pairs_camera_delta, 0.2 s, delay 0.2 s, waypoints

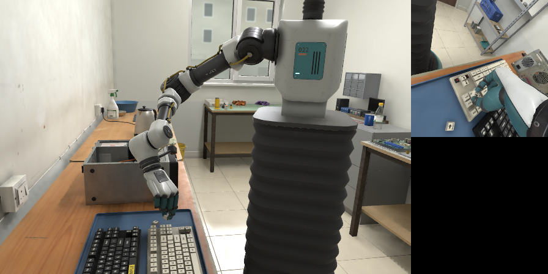R -118 234 936, -4 97 23, 69 20 -70, 3, tips 16 34 125, 18 59 126, 7 45 62, -10 43 56, -22 42 51. Base. Camera 529, 3 -97 -24

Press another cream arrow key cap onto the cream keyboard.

position x=+41 y=+7 z=-9 rotation rx=+1.3 ry=-33.3 rz=-8.1 grip=-3 thumb thumb_x=+3 thumb_y=+20 thumb_z=-7 index index_x=+2 index_y=-18 index_z=-8 middle middle_x=+0 middle_y=+0 middle_z=+0 ring ring_x=+0 ring_y=+0 ring_z=+0 little little_x=+1 little_y=-1 little_z=+1 | base forward=+0 left=+0 turn_left=+0.0
